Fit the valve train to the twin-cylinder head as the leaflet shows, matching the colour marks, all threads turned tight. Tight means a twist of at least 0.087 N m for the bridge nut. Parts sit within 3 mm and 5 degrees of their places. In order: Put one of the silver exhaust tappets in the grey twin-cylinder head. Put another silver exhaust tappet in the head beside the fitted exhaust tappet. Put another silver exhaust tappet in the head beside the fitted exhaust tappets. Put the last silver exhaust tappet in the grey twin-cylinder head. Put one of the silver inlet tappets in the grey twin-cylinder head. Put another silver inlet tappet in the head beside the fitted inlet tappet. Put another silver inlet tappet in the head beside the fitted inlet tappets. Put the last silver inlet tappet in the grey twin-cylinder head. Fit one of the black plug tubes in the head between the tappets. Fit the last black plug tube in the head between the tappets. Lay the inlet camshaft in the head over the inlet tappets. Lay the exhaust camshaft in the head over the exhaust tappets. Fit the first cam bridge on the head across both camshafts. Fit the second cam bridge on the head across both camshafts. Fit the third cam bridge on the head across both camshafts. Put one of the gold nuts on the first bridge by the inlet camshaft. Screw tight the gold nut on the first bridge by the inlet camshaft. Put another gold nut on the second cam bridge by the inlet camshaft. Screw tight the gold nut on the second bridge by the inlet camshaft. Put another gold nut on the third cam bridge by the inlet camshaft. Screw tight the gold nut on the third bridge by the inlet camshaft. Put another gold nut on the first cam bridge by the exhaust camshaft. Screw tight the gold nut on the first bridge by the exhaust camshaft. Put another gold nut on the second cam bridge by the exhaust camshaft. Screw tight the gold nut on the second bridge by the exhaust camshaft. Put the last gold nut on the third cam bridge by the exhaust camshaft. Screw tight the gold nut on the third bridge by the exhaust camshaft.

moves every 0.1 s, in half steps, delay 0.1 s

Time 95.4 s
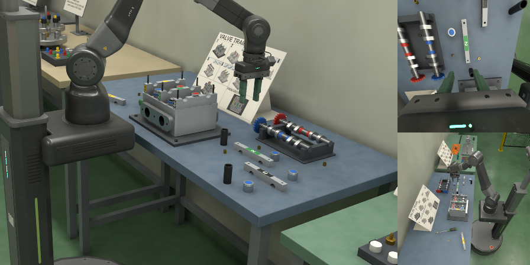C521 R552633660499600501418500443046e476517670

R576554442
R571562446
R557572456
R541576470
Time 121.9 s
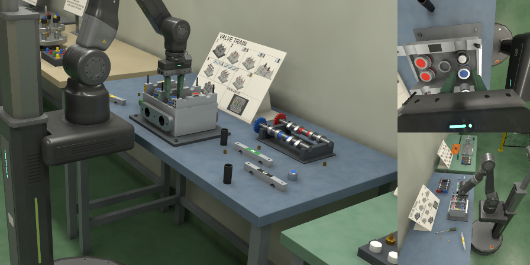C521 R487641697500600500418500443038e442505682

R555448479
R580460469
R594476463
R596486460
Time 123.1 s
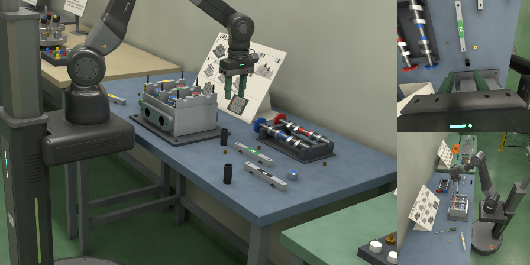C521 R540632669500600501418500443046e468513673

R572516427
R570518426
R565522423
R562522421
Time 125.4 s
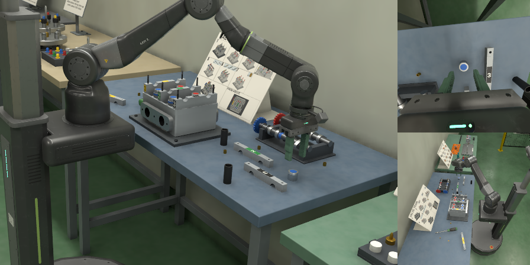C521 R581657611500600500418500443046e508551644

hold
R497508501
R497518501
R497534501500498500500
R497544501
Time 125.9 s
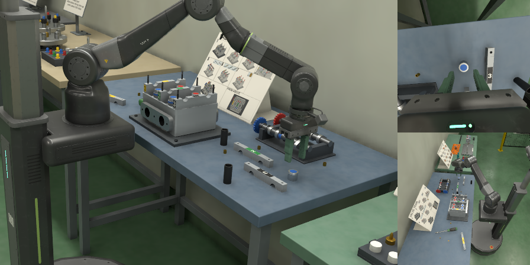C521 R581660611500600500418500443046e509553644

R497544501
R497534501
R497526501
R497518501
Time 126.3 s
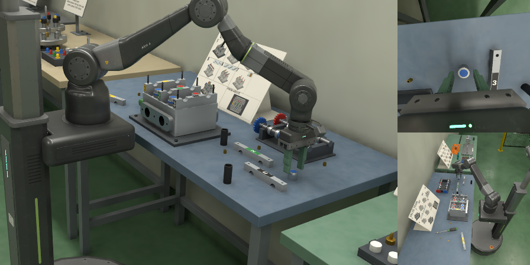C521 R581669611500600500418500443046e511557643

hold
R497500501
R497498501500500500460
R497498501500500500460
R497498501500500500460
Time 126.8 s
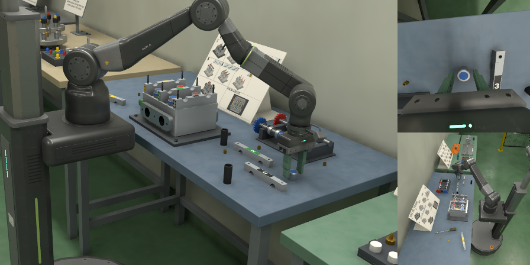C521 R581671611500600500418500443046e512559643

hold
R497498501500500500460
R497498501500500500490
R497498501500500500490
R497498501500500500490
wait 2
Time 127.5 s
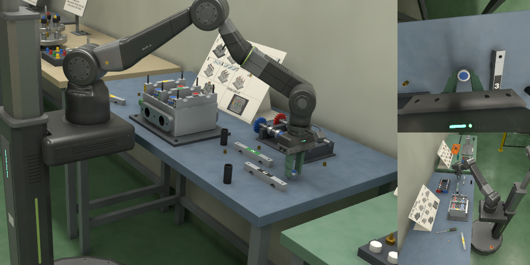C521 R581671611500600500418500443029e512559643

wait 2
R497484501
R495466504
R490442519
R482426538
R472422561
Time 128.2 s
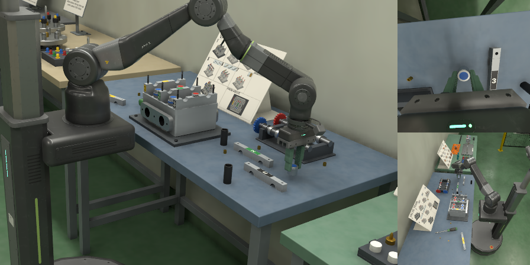C521 R580665613500600500418500443029e510554645

R462430576
R455438583
R451446585
R446450586
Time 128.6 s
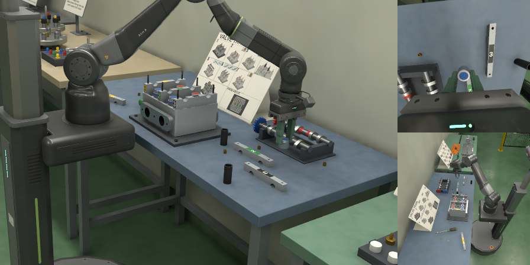C521 R573650628500600500418500443029e501539654

R439454585
R436458582
R433462580
R429464578
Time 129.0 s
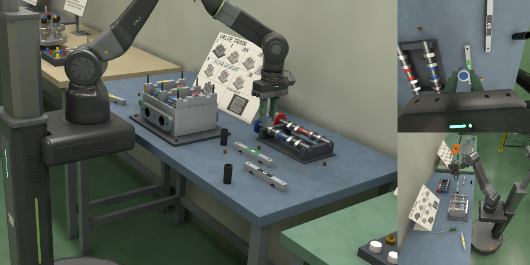C521 R559639648500600500418500443029e485523665

R423466576
R418468573
R416472569
R412476564
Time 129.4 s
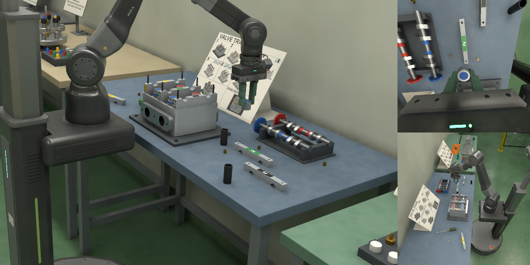C521 R543633665500600500418500443029e470514672

R407478561
R404480559
R402484555
R399490548
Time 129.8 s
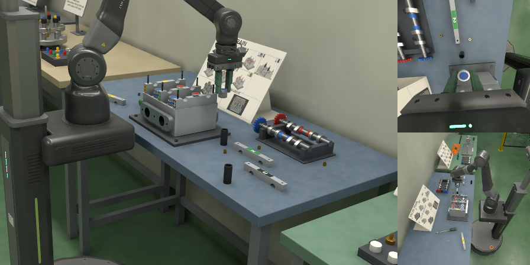C521 R526629676500600500418500443029e457508675

R398494543
R397504540
R400514535
R421528525
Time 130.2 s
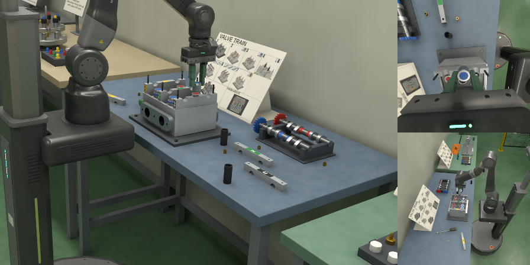C521 R501629687500600500418500443029e437503674

R448540514
R476538508
R493528503
R498518499
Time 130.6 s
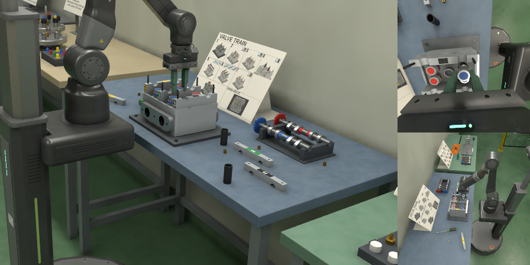C521 R492635690500600500418500443029e438503676

R498510499
hold
R500500500
hold
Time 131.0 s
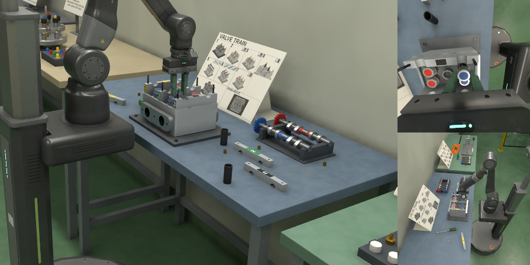C521 R492638690500600500418500443029e441504678

hold
hold
hold
R501500498
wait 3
R498502499
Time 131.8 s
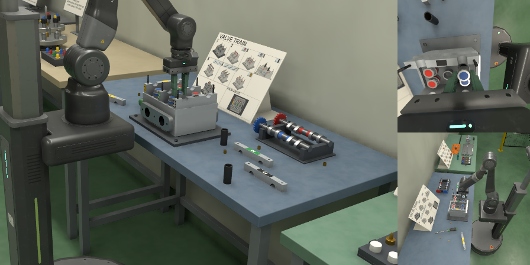C521 R492638690500600500418500443029e441504678

R500508500
R500510500
R500510500
R498510499
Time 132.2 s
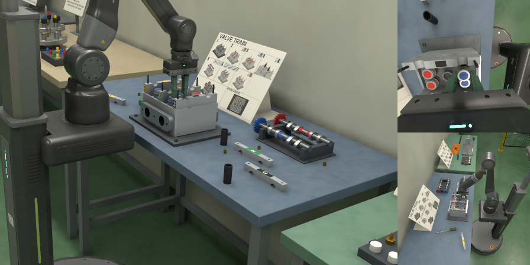C521 R492640690500600500418500443029e443504679

R498510499
R498508499
R501504498
R500500500
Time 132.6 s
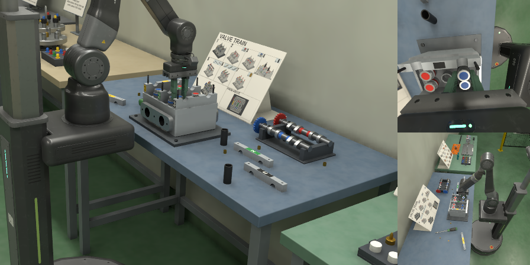C521 R492642690500600500418500443029e444505680

R497500501
R498500503
R501500503
R500500500
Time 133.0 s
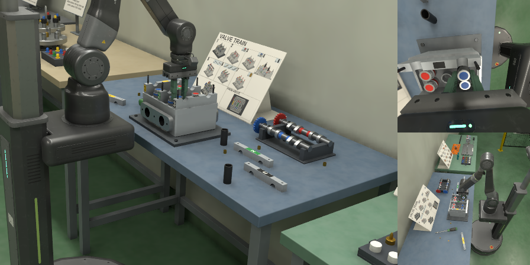C521 R492642690500600500418500443029e445505680

R497500498
R497500498
R498504499
R500508500
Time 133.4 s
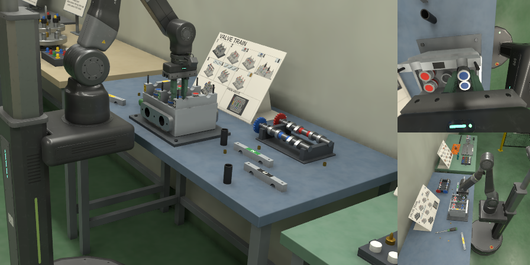C521 R492643690500600500418500443029e445505680

R500508500
R500506500
R498506499
R498506499
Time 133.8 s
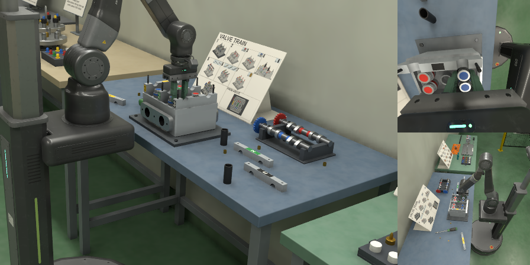C521 R492645690500600500418500443029e447506681

hold
hold
R498500499500502500510
R498500499500502500509
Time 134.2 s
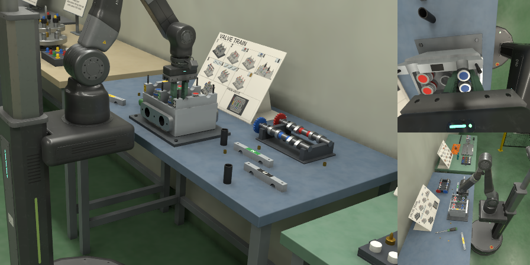C521 R492645690500600500418500443029e448506682

hold
hold
hold
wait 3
R500484500
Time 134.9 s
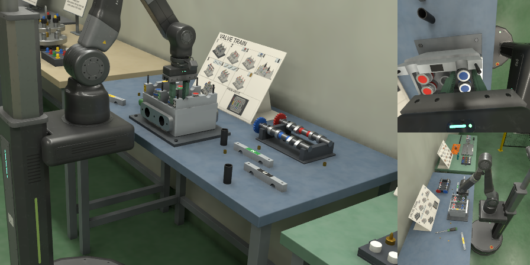C521 R492645690500600500418500443038e448506682

R500466500
R504438498
R513416494500500500504
R532414485
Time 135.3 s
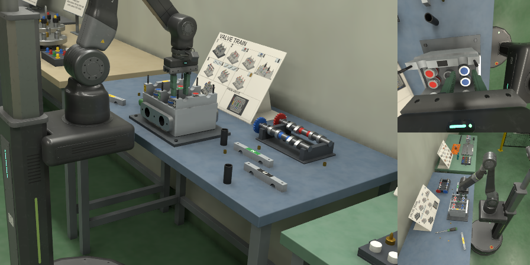C521 R493636690500600500418500443038e441504677

R554428476
R580458466
R594490459
R597522458498500499500
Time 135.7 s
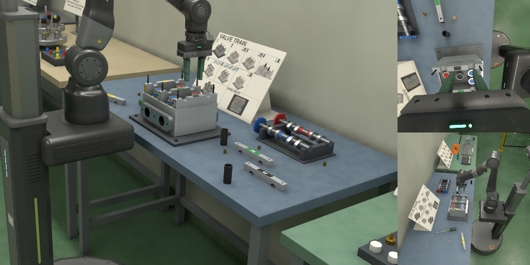C521 R509623683500600501418500443042e441503673

R591546460
R582566463
R571578468
R554586476
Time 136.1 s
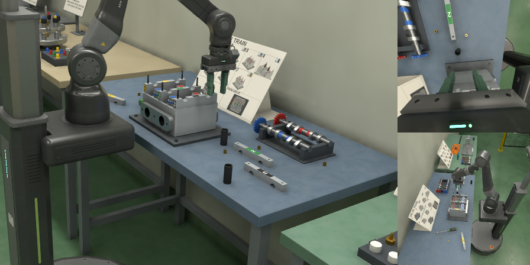C521 R527636674500600500418500443042e463511675

R537586484
R517566492
R504542498
R497520501
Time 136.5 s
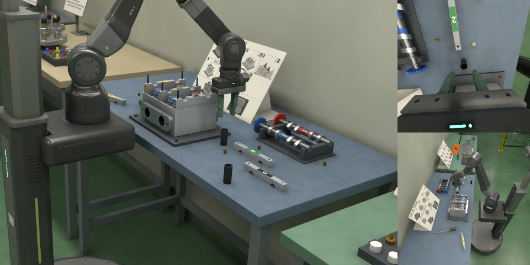C521 R533649672500600500418500443042e475517676

hold
R497500501
R497500501
hold
hold
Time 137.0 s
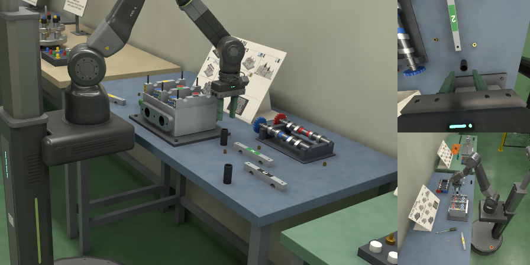C521 R532651672500600500418500443042e477519677

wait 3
R496498499
hold
R497498501
hold
hold
R497508501
R497522501
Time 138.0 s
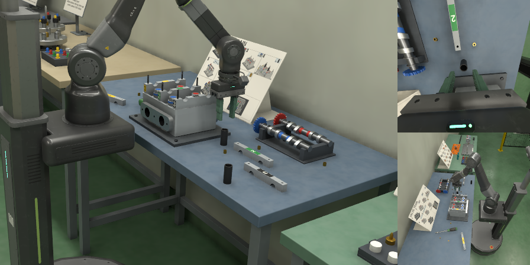C521 R532651672500600500418500443042e477518677

R497540501500498500500
R497552501
R497550501
R497542501
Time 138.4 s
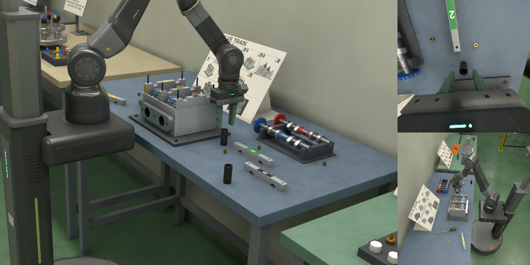C521 R532659672500600500418500443042e483523678

R498530499
R498522499
R497510501
hold
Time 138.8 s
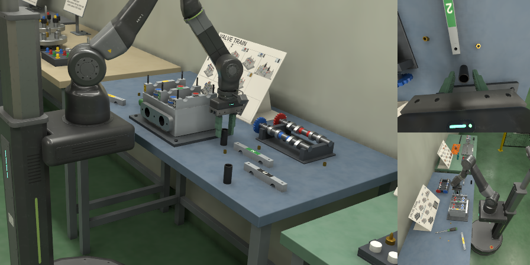C521 R532667672500600500418500443042e488527679

hold
R498498499500500500460
R498498499500500500460
R497498501500500500460
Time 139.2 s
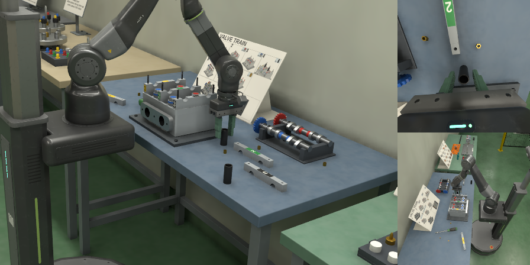C521 R532667672500600500418500443042e488527679

R497498501
hold
R498500499500500500476
hold
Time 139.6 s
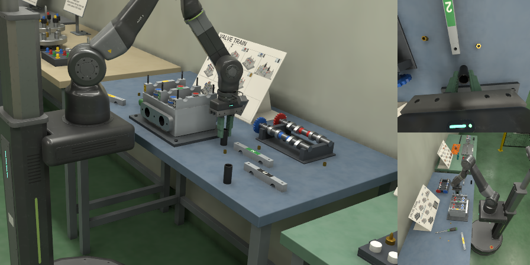C521 R532667672500600500418500443023e488528679

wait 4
R497486501
R497468501
R494442501
R492420504
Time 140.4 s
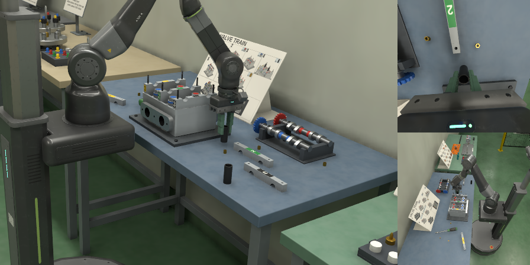C521 R532661672500600500418500443023e483523678

R485404512
R480398520
R469402530
R461408537
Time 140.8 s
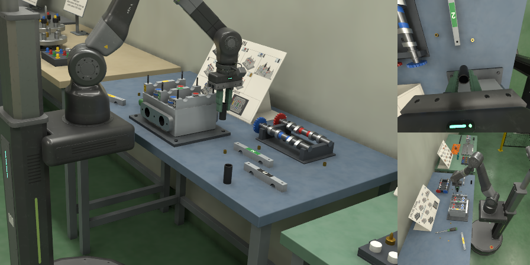C521 R528640677500600500418500443023e466512677

R452418547
R444430556
R437444564
R432456570
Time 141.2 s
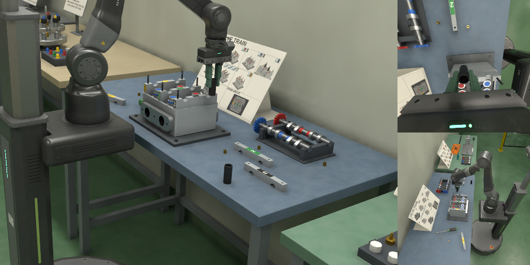C521 R517624688500600500418500443023e448505677

R427470574
R426484576
R426498576
R426508576
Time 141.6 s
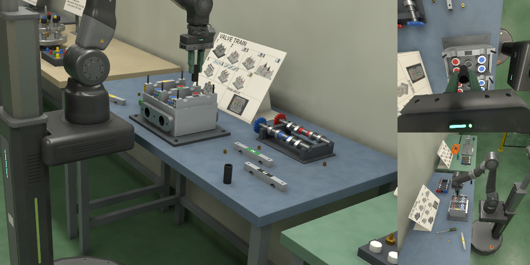C521 R501620704500600499418500443023e436503677

R427522574
R432534570
R447546556
R464552536
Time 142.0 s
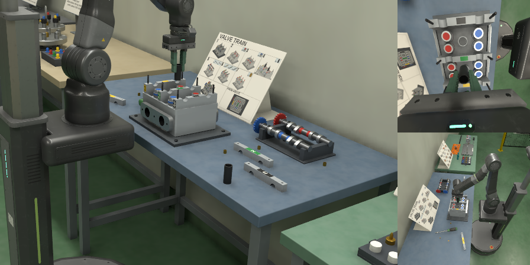C521 R488626718500600499418500443023e433503680

R482544517
R494530506
R500516500
R500508500
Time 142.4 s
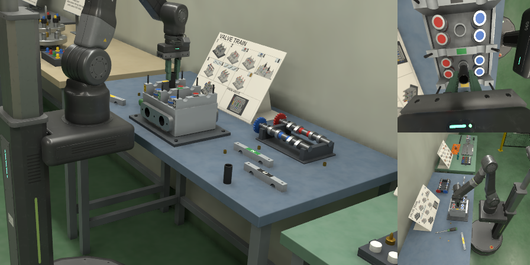C521 R485634721500600500418500443023e436504686

R498504499
hold
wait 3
R501500498
hold
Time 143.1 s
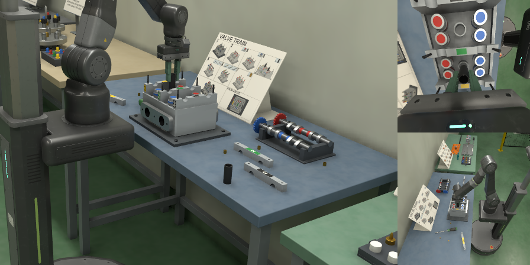C521 R485635721500600500418500443023e437505687

R501500498
hold
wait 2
R499504497
R499508497
